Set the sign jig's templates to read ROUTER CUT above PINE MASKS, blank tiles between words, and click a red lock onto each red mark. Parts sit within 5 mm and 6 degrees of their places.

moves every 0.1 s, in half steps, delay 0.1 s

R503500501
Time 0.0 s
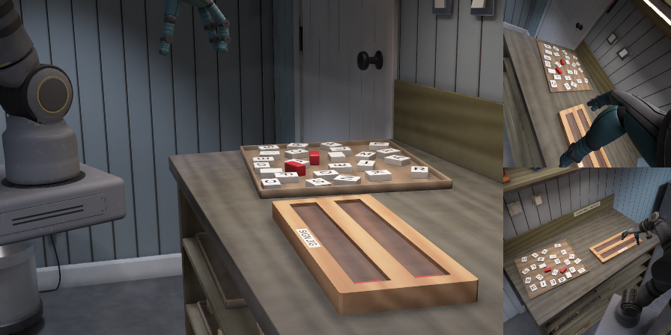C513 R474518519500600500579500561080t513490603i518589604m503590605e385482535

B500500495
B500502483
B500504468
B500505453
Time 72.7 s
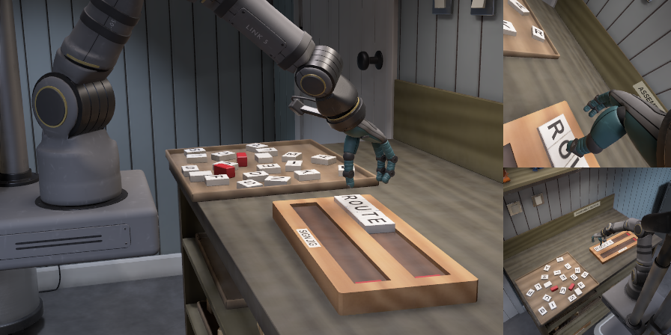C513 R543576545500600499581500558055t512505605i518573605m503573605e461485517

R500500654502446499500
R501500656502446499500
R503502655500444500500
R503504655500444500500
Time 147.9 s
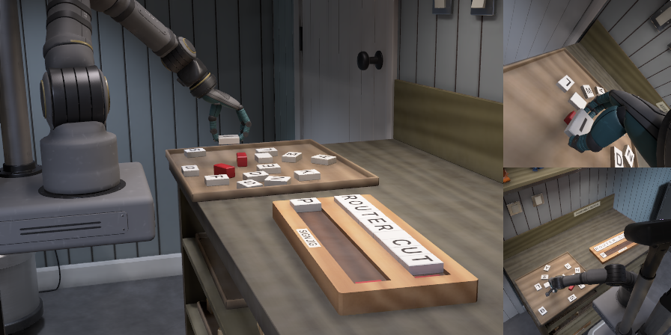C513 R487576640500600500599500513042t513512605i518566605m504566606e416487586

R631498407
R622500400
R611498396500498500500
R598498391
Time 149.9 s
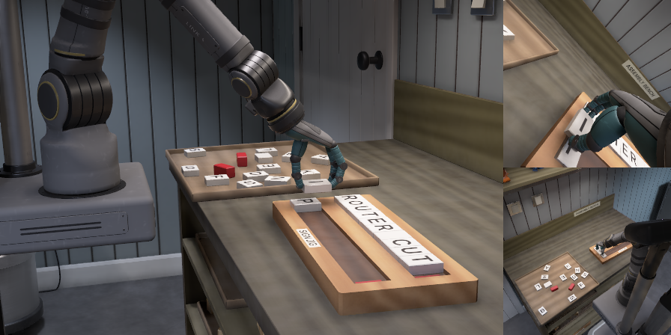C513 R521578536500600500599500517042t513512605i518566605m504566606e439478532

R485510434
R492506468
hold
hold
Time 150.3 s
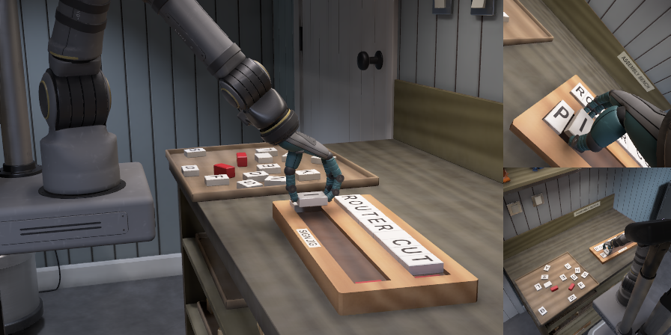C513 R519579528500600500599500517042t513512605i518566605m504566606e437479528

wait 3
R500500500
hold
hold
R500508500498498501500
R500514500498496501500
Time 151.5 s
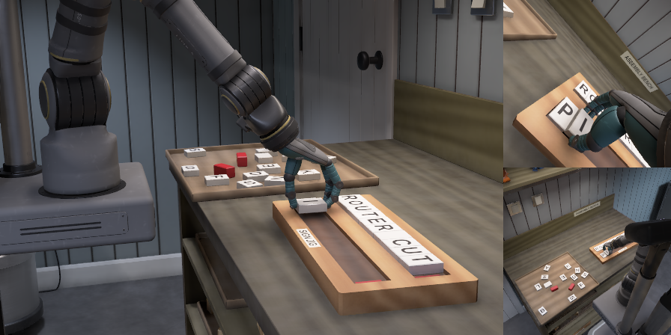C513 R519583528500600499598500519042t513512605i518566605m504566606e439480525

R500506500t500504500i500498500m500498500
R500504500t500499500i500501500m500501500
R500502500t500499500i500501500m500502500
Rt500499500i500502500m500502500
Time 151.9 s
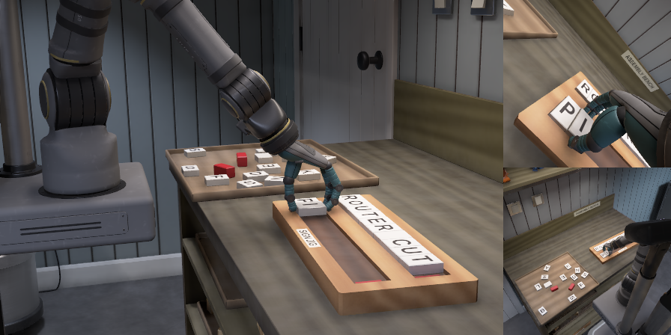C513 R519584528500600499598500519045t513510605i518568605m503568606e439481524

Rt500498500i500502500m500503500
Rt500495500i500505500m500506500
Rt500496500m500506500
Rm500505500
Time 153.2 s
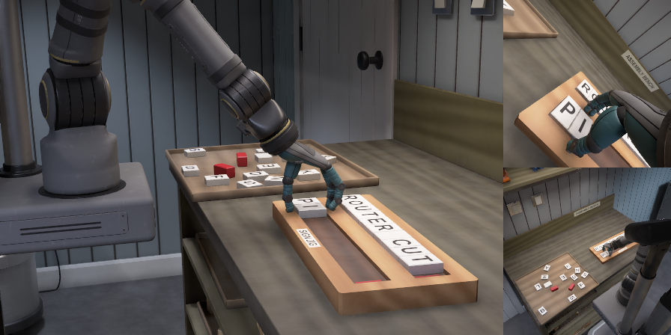C513 R519584528500600499598500519055t512505605i518573605m503574605e439481524

R501486502
R504476509500502500500
R507472521500504500500
R518470549500510500500
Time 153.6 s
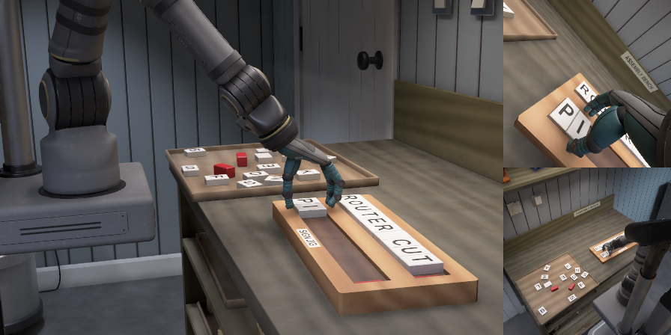C513 R519581529500600499598500518055t512505605i518573605m503574605e438479528

R526472576500514500500
R528478584500516500500
R522486578500514500500
R517492571500514500500
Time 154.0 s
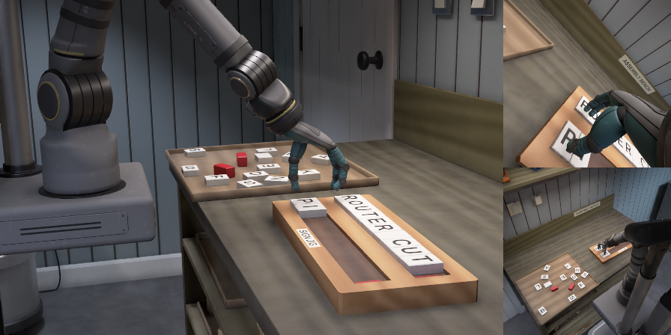C513 R523577541500600499599500510055t512505605i518573605m503574605e440477540

R516496568502514499500
R513496567501512497500
R506498566500514500500e501502559
R500500568500514500500e494504564
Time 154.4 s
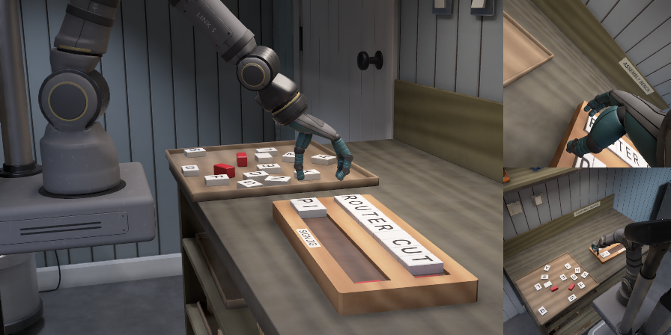C513 R525576553500600500600500502055t512505605i518573605m503574605e441477551

R496500568500514500500e489506567
R494500569500514500500e485508568
R487502577500516500500e478510572
R469508591500520500500e463514583
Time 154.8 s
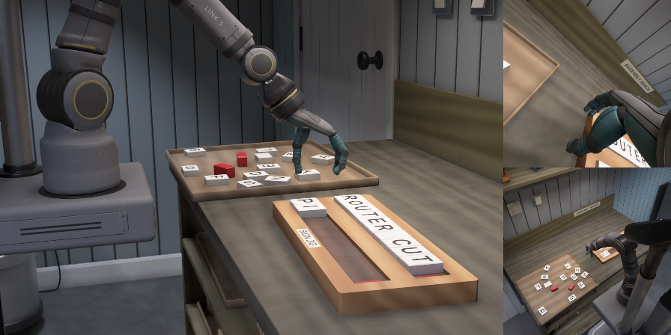C513 R524576565499600500600501494055t512505605i518573605m503574605e438478562

R452512606499524498500e447522595
R435516613499526498500
R426520613501526497500
R434520592502520499500
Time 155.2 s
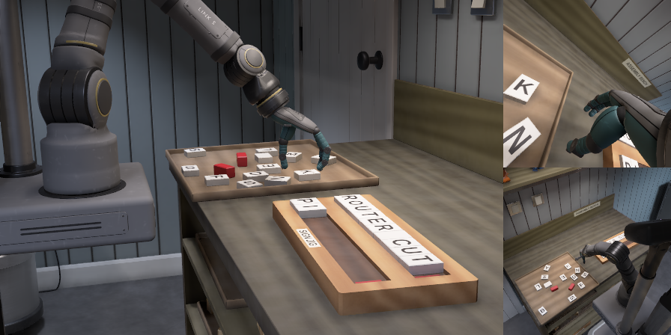C513 R516579583500600499598500479055t512505605i518573605m503574605e428482579

R450518565502514499500
R473510532
R489506514
hold
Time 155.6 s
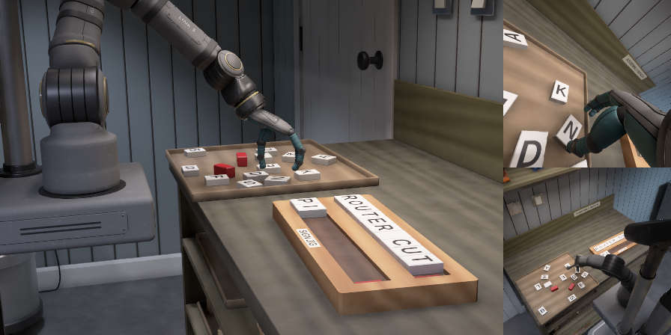C513 R507581594501600500596499472055t512505605i518573605m503574605e422485584

R500500500
hold
hold
R502508499
R502520499
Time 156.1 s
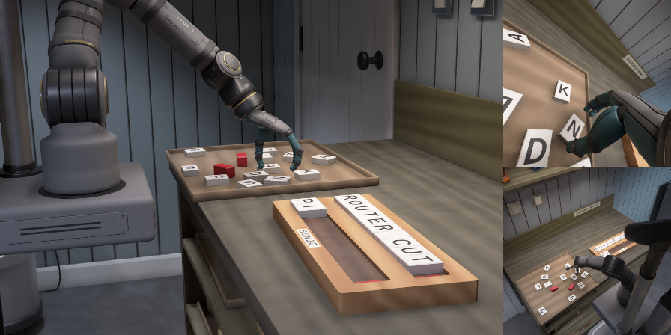C513 R507582594501600500596500472055t512505605i518573605m503574605e422486584

R502530499
R501532497
R501526497
R501518497t500501500i500498500m500498500
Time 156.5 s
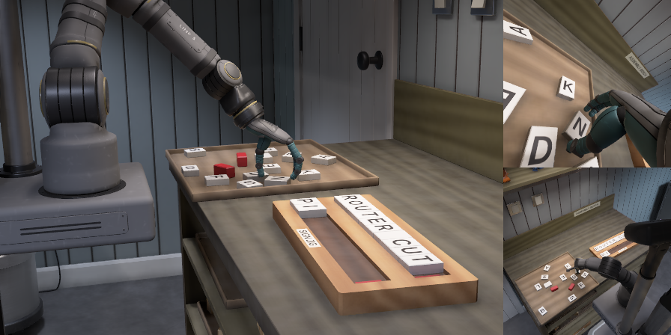C513 R507587594500600500596500472055t512505605i518573605m503574605e423488588

R502510499t500504500i500495500m500495500
R502506499i500495500m500495500
Rt500504500i500495500m500495500
Rt500504500i500495500m500495500
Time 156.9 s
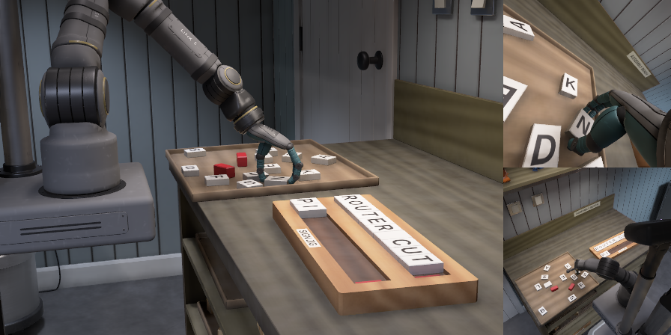C513 R507589594500600500596500472047t513509605i518568605m503568605e424489589

Rt500504500i500495500m500495500
Rt500499500i500499500m500499500
Rt500505500i500498500
Rt501511499i500495499m500498499
R501490497t501516498i500492499m500496499
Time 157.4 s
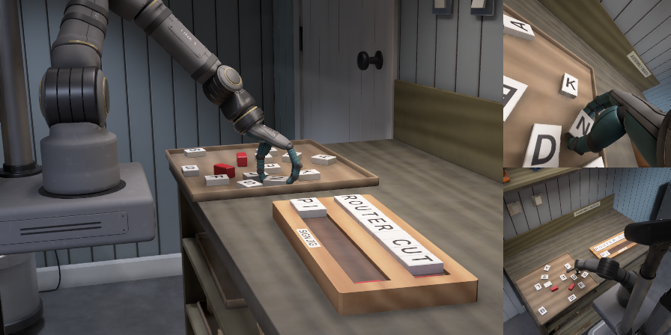C513 R507589594500600500596500472043t513510605i518566605m503566605e424489589

R502478499t501514498
R501464497t501515498i499490499m500494499
R505454496t501514498
R517450479500496500500
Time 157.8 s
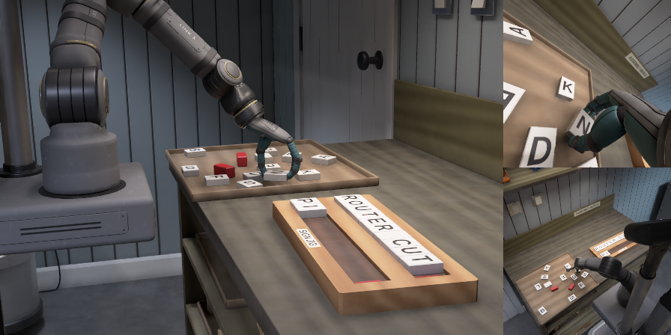C513 R507583594500600500596500472042t513511605i518566605m503566605e422486586

R536452459500492500500
R560462429500486500500
R580476402500482500500
R581486388500480500500
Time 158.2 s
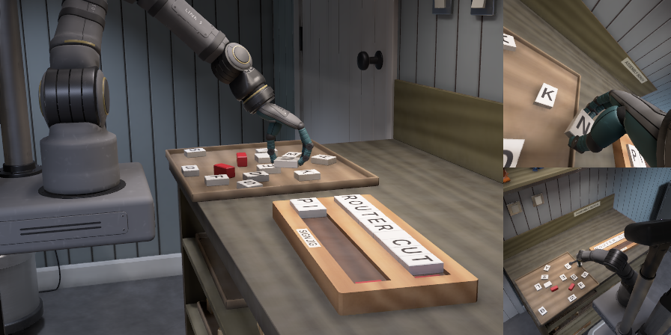C513 R516576584500600500598500479042t513511605i517565606m503566605e429481576

R569494387500480500500
R556496393500480500500e559488418
R542498399500482500500e545490420
R527498404500484500500e530492422
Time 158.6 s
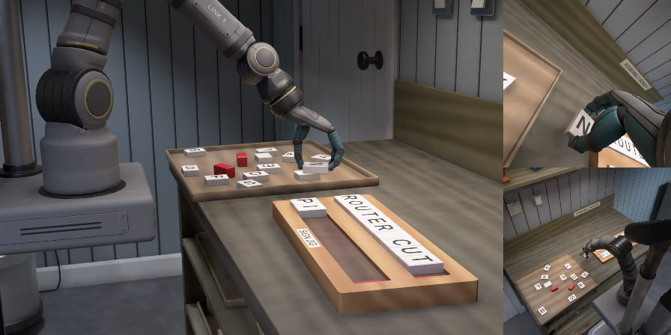C513 R527576565500600500600500491042t513511605i517565606m503566605e440479562

R516500409500484500500e519494421
R508500413500484500500e513496422
R502502413500486500500e505498421
R493504413499486498500t500514498e499498421
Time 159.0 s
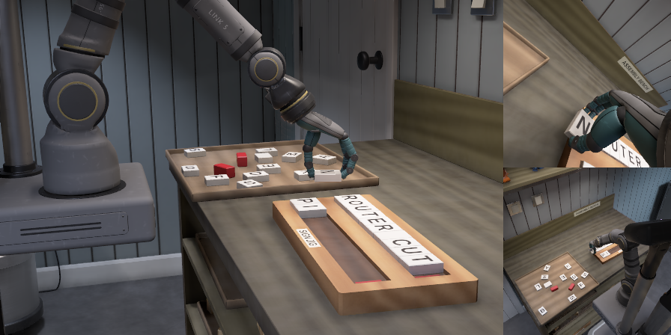C513 R529576550500600500600500500042t513511605i517565606m503566605e443478548

R487506414500486500500e495500426
R482506412500486500500e490502430
R474510400500484500500e484506426
R466514388502482499500e478510422
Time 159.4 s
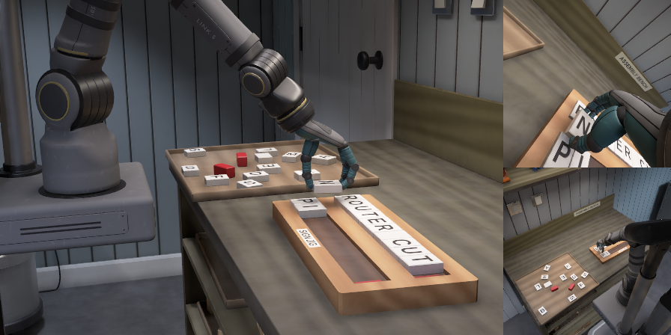C513 R525578534500600500600501509042t512511604i517565606m503566605e442478535

R467512399501484497500e478510433
R475510426499488498500e485508452
R486506460e491504476
R494504483
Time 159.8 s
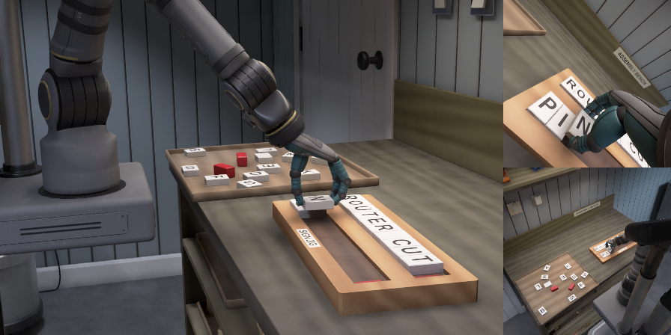C513 R521579520501600500599499517042t512511604i517565606m503566605e439480526

hold
R499500498
hold
R500500500
R501506502501498502500
R501514502
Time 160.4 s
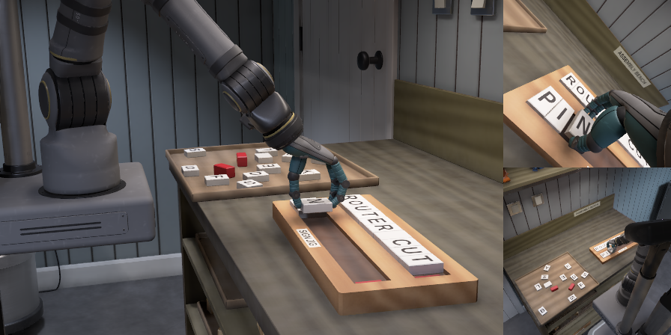C513 R520580520500600500599500517042t512511604i517565606m503566605e439480525

R502516504502498499500
R502514504
R502512504
R501510502t500512499i500492499m500496500
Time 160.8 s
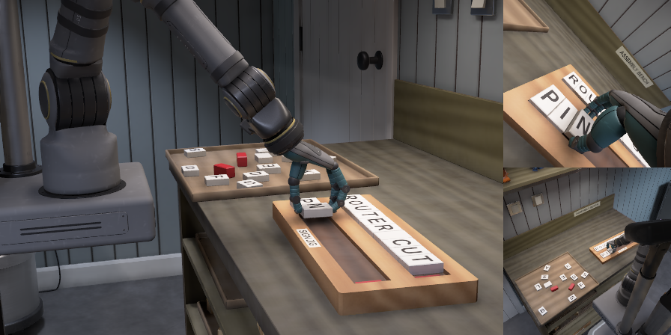C513 R520582520501600501598499518042t512511604i517565606m503566605e440481523

Rt500504500i500497500m500498500
R500504500t500499500i500501500m500501500
R500502500t500499500i500501500
Rt500499500i500502500m500502500
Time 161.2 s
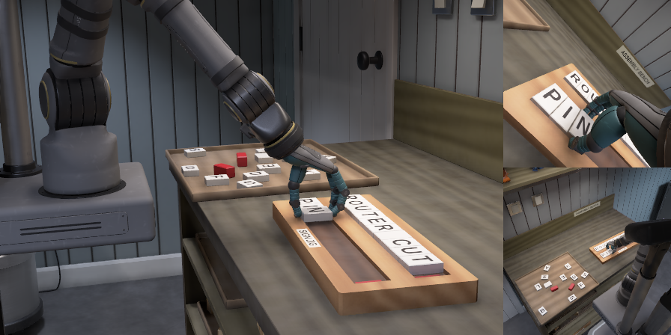C513 R520583520501600501598499518045t512509605i517566606m503567606e440482522

Rt500498500i500502500m500502500
Rt500495500i500506500m500505500
Rt500496500m500505500
Rt500498500
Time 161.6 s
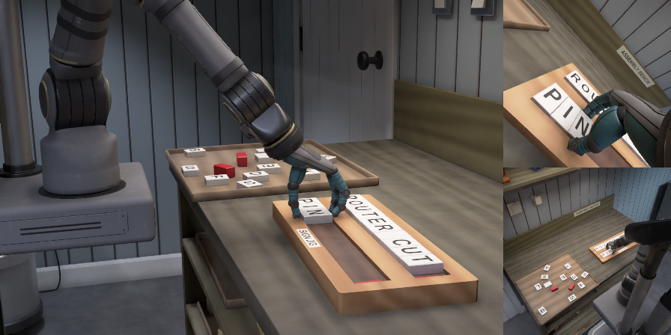C513 R520584520501600501598499518052t512506605i518571606m503570605e440482521

R500498500
R500490500
R501482502
R506474508500504500500t501501500
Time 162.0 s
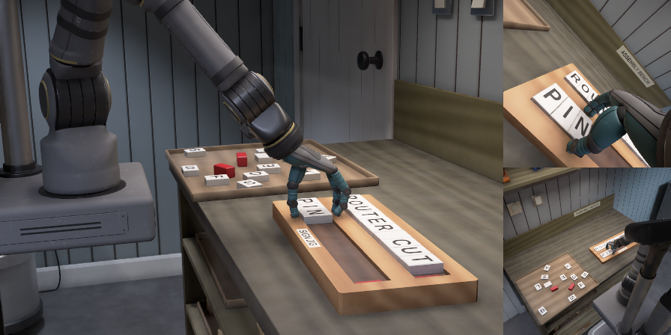C513 R520583520501600501598499518055t512505605i518573606m503573605e439481523

R515470524500510500500
R531470554501520502500
R543474575499528503500t500504500i500497500m500495500
R545482579498530501500t500505500
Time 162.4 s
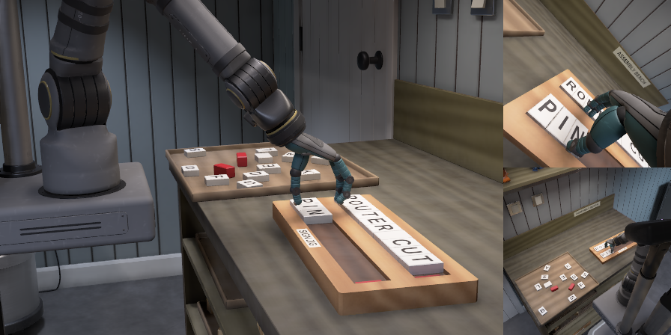C513 R523578526500600501599500510054t513506605i518573606m503573605e441479533

R540488572499528498500i500497500m500495500
R535494567501526497500t500504500i500496500
R534494566502526499500t500501500i500499500e522506578
R534498570500526500500e520512588
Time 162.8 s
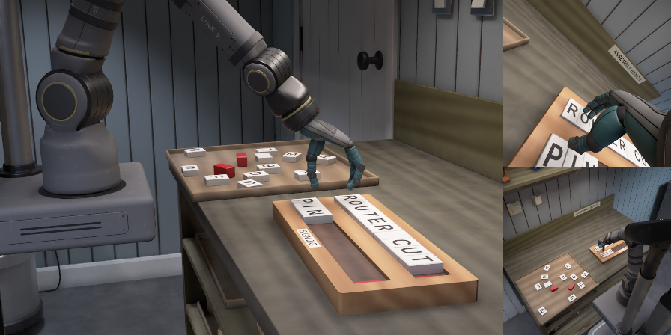C513 R530576538500600501600500493044t513511605i517568606m503567606e445478546

R532498575500530500500t500501500i500499500m500499500e515516596
R531498578500532500500t500506499i500495499m500497499e512522602
R530496585499534498500t500501500i500498500m500499500e506528605
R529498601499542498500
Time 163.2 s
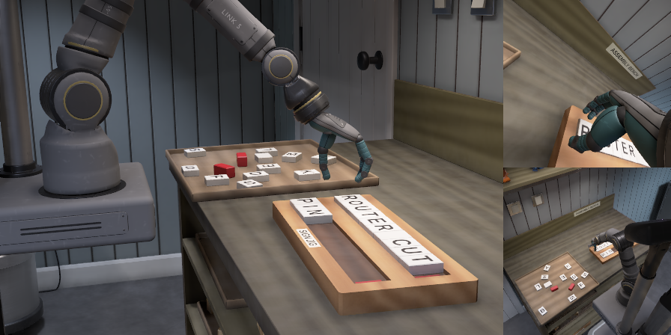C513 R536576552499600501597501476039t513514604i517566605m503565605e448482563

R523498622497550499500m500501500
R509496635499556498500
R490496637499558498500
R470498632499558498500
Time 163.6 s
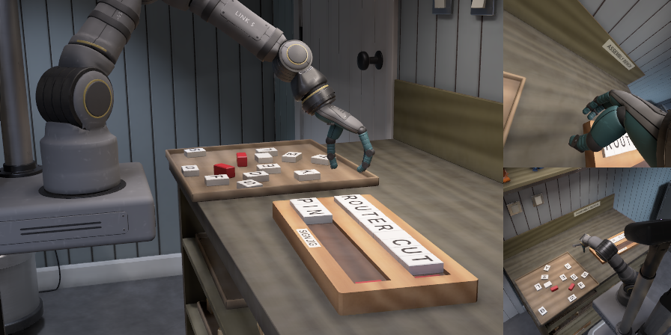C513 R539576572500600500585500448041t513512605i517567606m503566605e446492585

R453500629500558500500
R436502624500556500500
R419504621500556500500
R404512617500558500500
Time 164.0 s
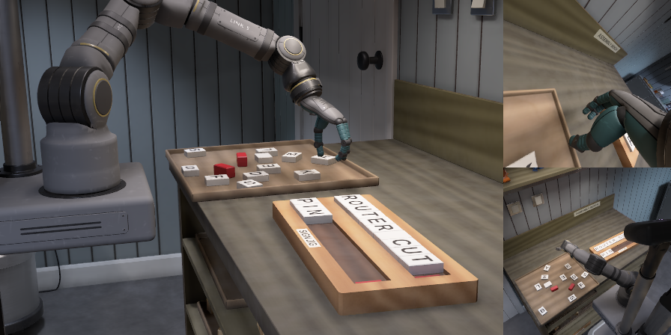C513 R530576595500600500562500422041t513512605i517567606m503566605e439502598

R393518613501558502500
R391524603501554502500
R400524590501546502500
R424520564501534502500
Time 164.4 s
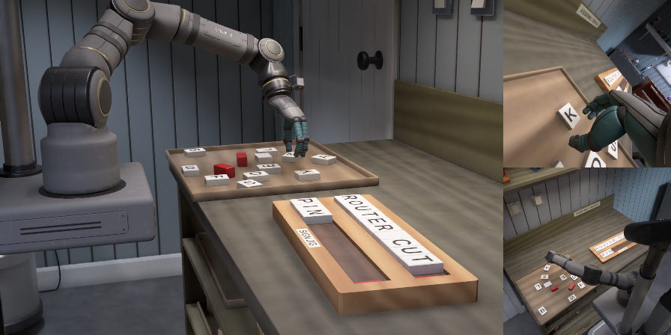C513 R512579615501600500532499405042t513512605i517567606m503566605e434510604

R452516540501522502500
R475510518501512502500
hold
hold
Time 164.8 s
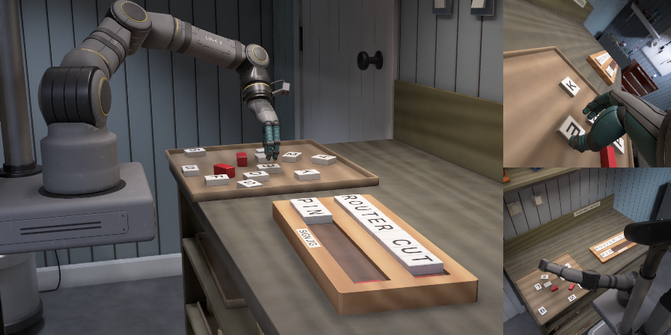C513 R503581622501600500520499402042t513512605i517567606m503566605e433513606

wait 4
R501498497
hold
hold
R501500497
R501510497
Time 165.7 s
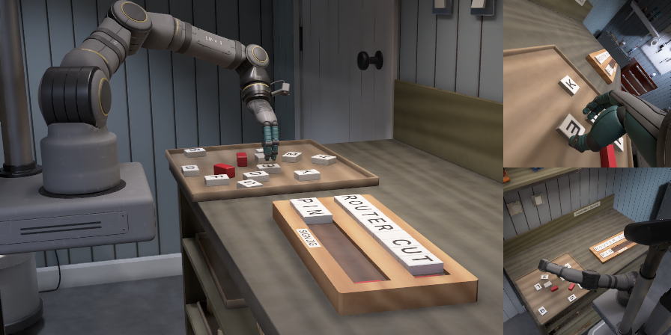C513 R503581622500600500519500402042t513512605i517567606m503566605e433513605

R501522497
R502532499
R502534499
R502526499
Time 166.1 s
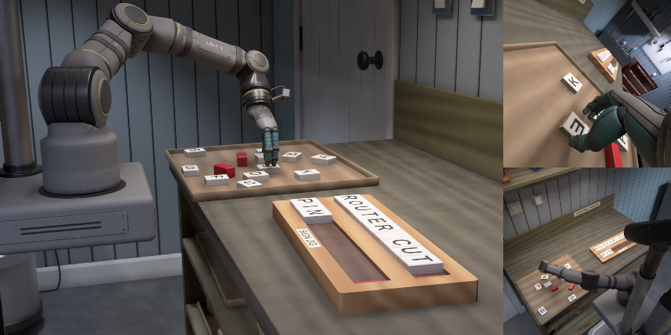C513 R503586622500600500519500402042t513512605i517567606m503566605e433515606

R501518497t500503500i500497500m500497500
R501510497t500505500i500495500m500495500
Rt500505500i500494500
Rt500505500i500494500m500495500
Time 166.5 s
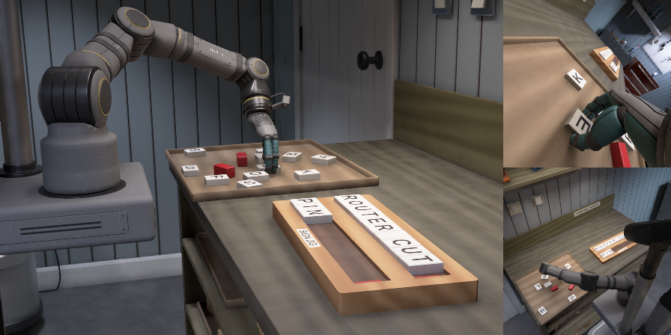C513 R503589622500600500519500402034t513516605i517562606m503562605e434516607

Rt500505500i500494500m500495500
Rt499500500i500499500m500498500
Rt500505499i500496499
Rt501511498i500493498m500498499
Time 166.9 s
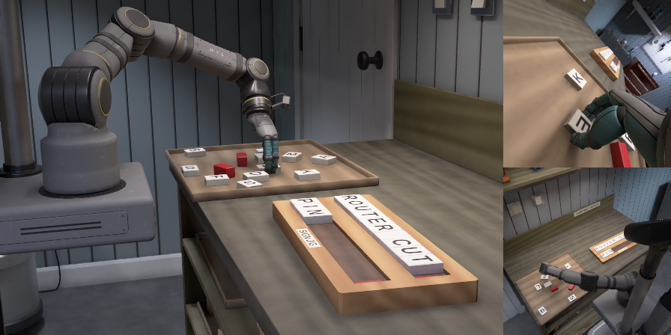C513 R503589622500600500519500402031t513516605i517560606m503560605e434516607

Rt501516497i500491498m500497499
R501488497i500491498
R501474497t501515497i500490498m500495499
R503460497500498500500
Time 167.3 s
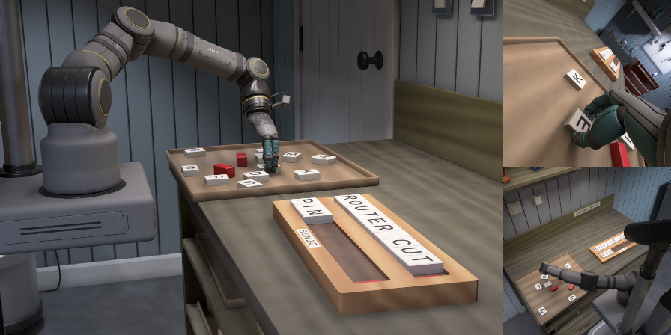C513 R503587622500600500519500402029t513518605i518559606m503560605e433515606

R504452494500496500500
R512448483500486500500
R523452468500474500500
R540462444500454500500
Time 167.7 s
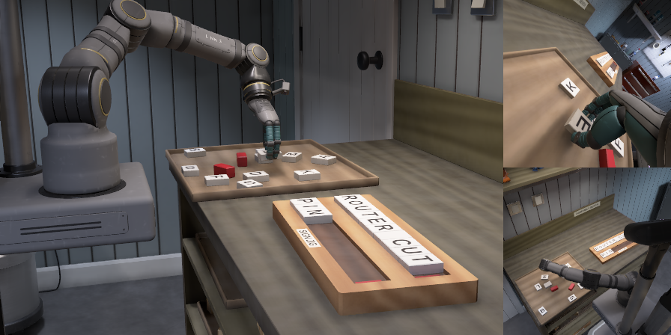C513 R505579620500600500527500404029t513518605i518559606m503560605e432509604

R555476424500438500500
R565488411500426500500
R568494403500422500500
R564498400500420500500
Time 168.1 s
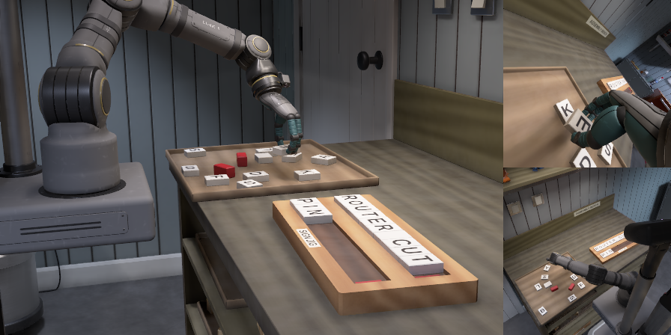C513 R516575606500600500563500422029t513518605i518559606m503560605e430498597

R562500399500418500500
R556500397500418500500
R551500400500420500500
R541500407499426498500
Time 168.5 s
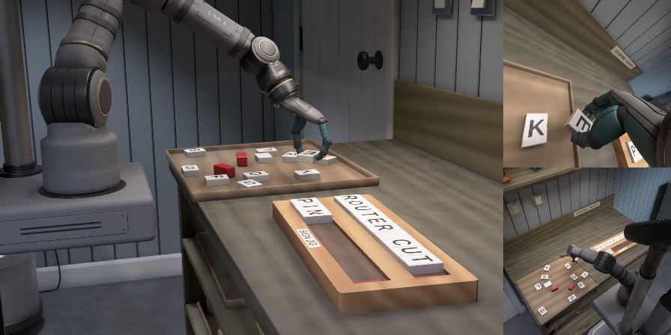C513 R526576588499600500592501462029t513518605i518559606m503560605e436487583

R532500417501434497500
R526500427502440499500
R521498435502450499500
R518494443499458498500e528486403
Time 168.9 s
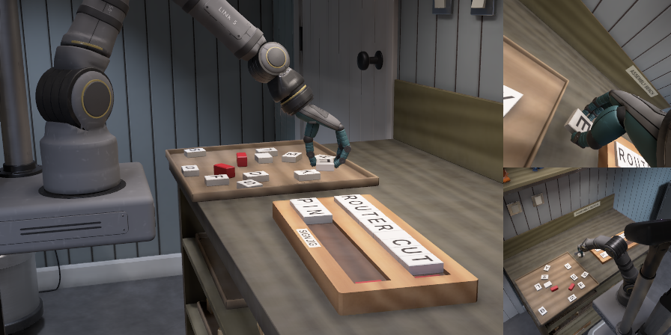C513 R531576575499600500600501499029t513518605i518559606m503560605e444480564

R513494448499462498500t502515496e522492413
R511498451500462500500e520498414
R509498448500460500500
R507498444500458500500
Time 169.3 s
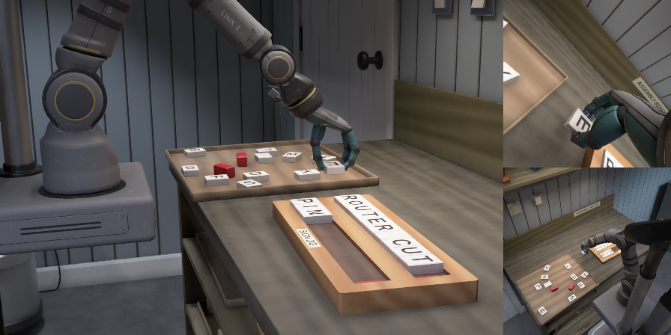C513 R533576566500600500598501522029t513518604i518559606m503560605e448480548

R506496440500456500500e511512409
R506496436502452499500e510518412
R504498421502440499500
R500498403502428499500
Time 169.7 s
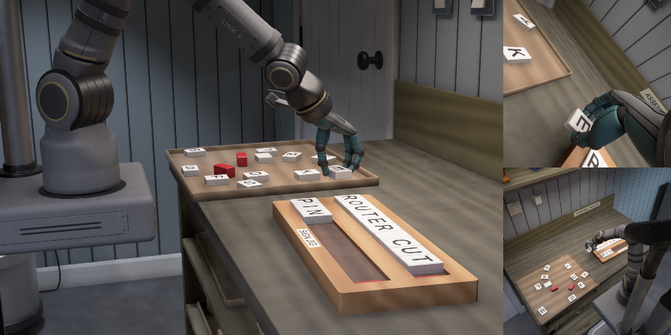C513 R533576555500600499587501549029t513518604i518559606m503560605e450482532

R491498390502420499500
R485498386502418499500
R478500385500418500500
R474504385500418500500
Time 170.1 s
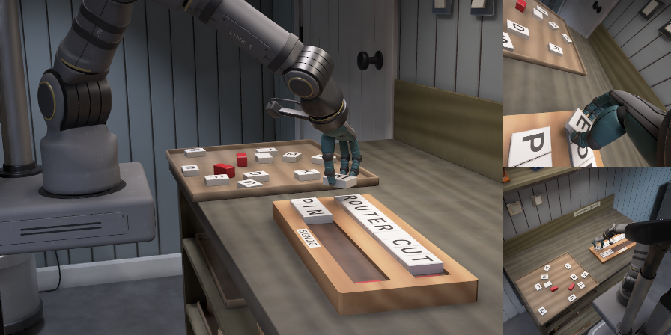C513 R531575535500600500553500585029t513518604i518559606m503560605e452490516

R470510386500418500500
R468514387500420500500
R467518394498426501500
R468518407498434501500
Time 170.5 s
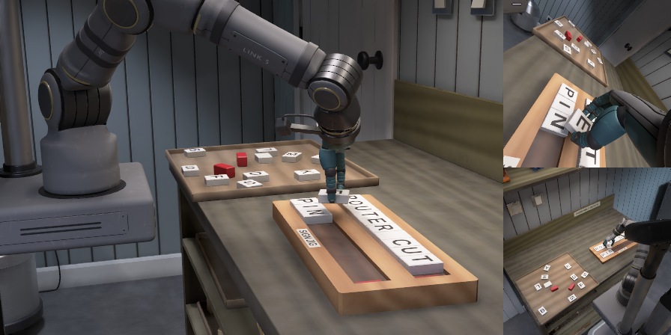C513 R526577515501600501507499600029t513518604i518559606m503560605e456501507

R476516434499450503500
R485512458499468503500
R493506481498484501500
hold
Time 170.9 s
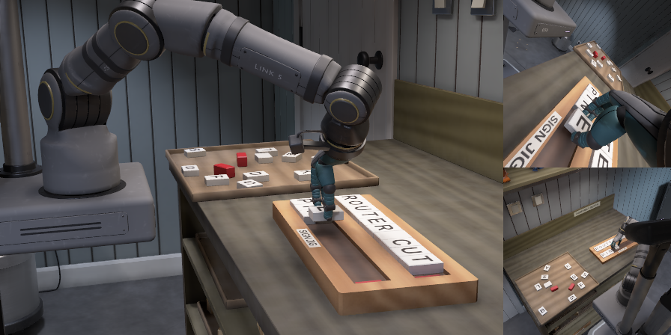C513 R522580506500600501484499599029t513518604i518559606m503560605e460508504

hold
hold
Rt502514497i499489497m501495498
hold
R501500502
